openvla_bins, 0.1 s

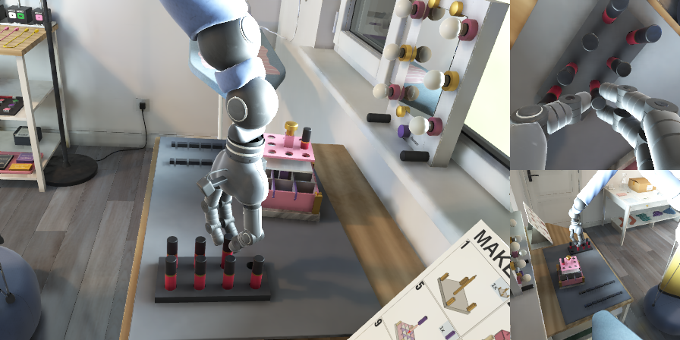R -44 121 754, -15 83 54, -64 -49 58, 7, tips 0 -15 177, 15 14 178, -15 13 178. Base. Camera 1337, 11 -86 -50

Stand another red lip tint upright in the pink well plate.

131 113 122 128 128 128 0 128 129 127 128 128 128 128 128 128 128 128 128
